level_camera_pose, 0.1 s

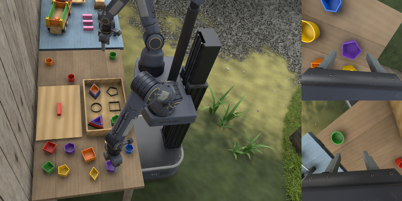R -100 1300 1411, 0 100 0, -31 0 -95, 59. L 7 1367 649, 0 100 0, 45 0 -89, 81. Base. Camera 1439, 11 79 61, 99 -14 0
R475825603500600500469500405059 L502842412500600500545500411081 B500500500

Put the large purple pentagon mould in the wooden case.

R475825615500600500469500405059
